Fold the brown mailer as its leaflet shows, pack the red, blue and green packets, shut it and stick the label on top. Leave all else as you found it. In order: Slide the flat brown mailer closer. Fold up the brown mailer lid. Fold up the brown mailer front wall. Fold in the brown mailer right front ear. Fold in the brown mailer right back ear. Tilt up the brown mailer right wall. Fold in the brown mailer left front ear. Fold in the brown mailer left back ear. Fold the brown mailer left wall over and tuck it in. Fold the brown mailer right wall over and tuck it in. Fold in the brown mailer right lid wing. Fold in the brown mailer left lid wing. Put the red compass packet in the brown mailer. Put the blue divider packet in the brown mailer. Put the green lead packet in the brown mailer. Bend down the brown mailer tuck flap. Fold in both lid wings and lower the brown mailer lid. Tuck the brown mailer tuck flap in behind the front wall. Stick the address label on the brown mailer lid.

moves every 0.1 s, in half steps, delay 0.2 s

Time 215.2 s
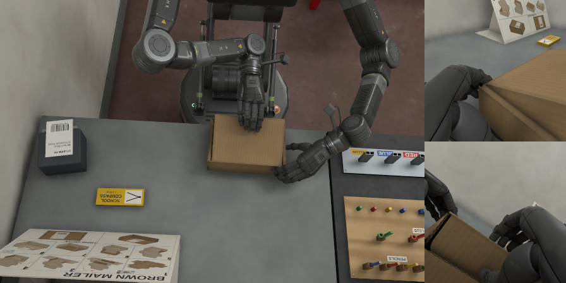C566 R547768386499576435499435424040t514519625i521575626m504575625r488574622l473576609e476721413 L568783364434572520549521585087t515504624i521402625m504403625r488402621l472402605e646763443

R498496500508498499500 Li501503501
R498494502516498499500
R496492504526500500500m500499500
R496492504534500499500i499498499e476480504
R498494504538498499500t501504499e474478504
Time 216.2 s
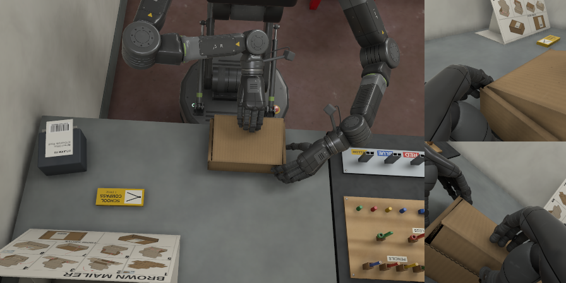C566 R546767388500596473500473404038t515522624i520573625m504576626r488574622l473576609e469716414 L568783364434572520549521585086t515504624i522405626m504403625r488402621l472402605e646763443

R499522510522500500500t500499500
R499524508514500499500
R498516504
R498506504502500500500i500499500m500501500
hold
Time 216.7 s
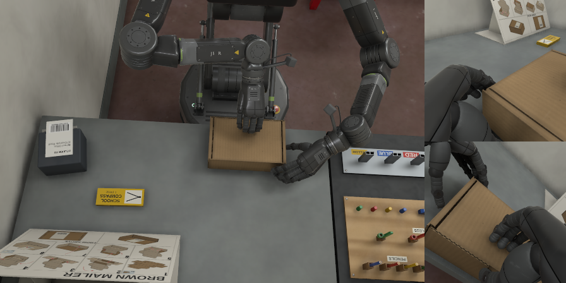C566 R547773390500600494500494400038t515520624i521574625m504572625r488574622l473576609e467717415 L568783364434572520549521585086t515504624i521403626m504403625r488402621l472402605e646762443

Rm500502500
R498504502
hold
Rt500502500i500497500m500498500r500497500l500498500
R498502502t500504500i500496500m500496500r500495500l500495500
R498498502t500504500 L500498500
R498482502t500504500i500495500m500496500 L510494499500498500500
R496462502t500499500i500498500m500501500 L524488496500496500500
